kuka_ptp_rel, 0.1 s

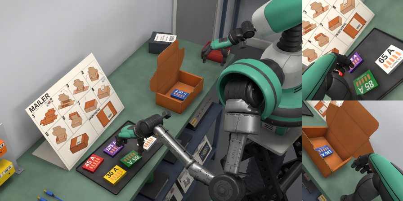R joints 63 82 -83 125 63 -31 17, 422 -213 1023, 12 10 -99, 81 57 15, 71, tips 15 4 125, 21 90 126, 4 90 125, -13 90 122, -28 91 108. L joints -30 35 25 128 35 -66 4, 347 396 960, 0 9 -100, -100 -1 0, 70, tips 15 -4 125, 21 -89 125, 5 -89 125, -12 -90 122, -27 -88 110. Torso joints 391. Base. Camera -398 1046 2043, 53 -54 -65, -72 -70 -1

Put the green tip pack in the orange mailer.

R: PTP_REL {A1 0.00, A2 -0.01, A3 0.00, A4 -0.06, A5 0.07, A6 0.02, A7 -0.08}
R: GRIP(70.8)
L: PTP_REL {A1 0.11, A2 -0.25, A3 -0.79, A4 -0.94, A5 -0.56, A6 1.01, A7 -0.24}
L: GRIP(70.8)
